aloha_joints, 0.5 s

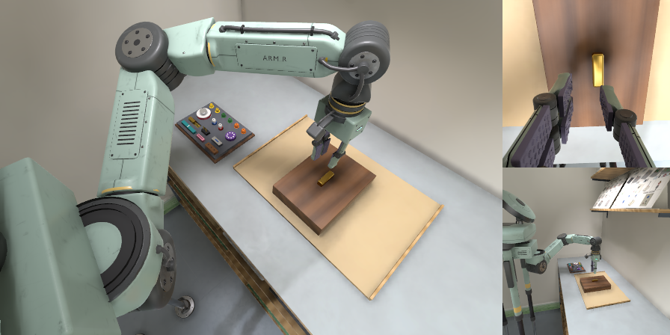R joints -60 110 77 109 -113 -95 -55, 665 7 138, -1 0 -100, 3 -100 0, 28. Torso joints 593. Base. Camera 330 -181 587, 32 48 -81, 81 -59 -3
[-1.040, 1.916, 1.351, 1.910, -1.975, -1.657, -0.956, 0.23, 0.593, 0.000, 0.000, 0.000]

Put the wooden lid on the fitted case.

[-1.000, 1.912, 1.369, 1.907, -1.962, -1.637, -1.030, 0.23, 0.594, 0.000, 0.000, 0.000]
